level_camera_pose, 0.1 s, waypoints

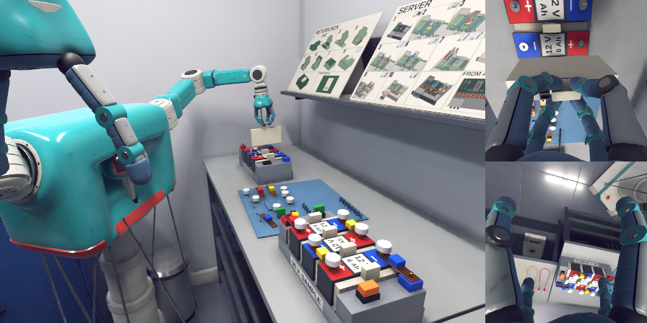R -150 66 207, -1 100 0, 27 0 96, 126, tips 0 -73 123, 72 0 123, 0 72 123, -72 0 123. L 87 244 1223, 10 99 4, 50 -8 86, 17, tips 0 14 122, 15 0 122, 0 -16 122, -16 0 122. Base. Camera 1341, -2 32 95, 100 7 0
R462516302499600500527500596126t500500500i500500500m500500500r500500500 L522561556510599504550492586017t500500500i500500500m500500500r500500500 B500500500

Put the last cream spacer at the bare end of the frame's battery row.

R463516302 L519561563510600502556493583003t500481488i473500482m500528481r528500480 B501500500
